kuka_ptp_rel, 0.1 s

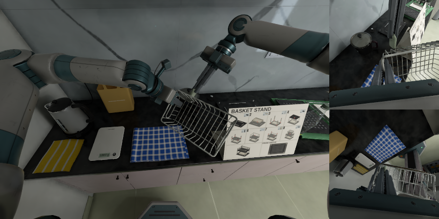R joints 103 43 -94 93 134 -82 95, 564 -140 1212, -31 52 -80, -75 -65 -13, 3. L joints 96 29 -91 127 65 -58 62, 539 -67 1153, 35 -56 -75, -74 -66 15, 5. Torso joints 804. Base. Head 0 46. Camera 138 -2 1530, 69 0 -72, 0 -100 0

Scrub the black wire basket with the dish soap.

R: GRIP(0.0)
L: GRIP(0.0)
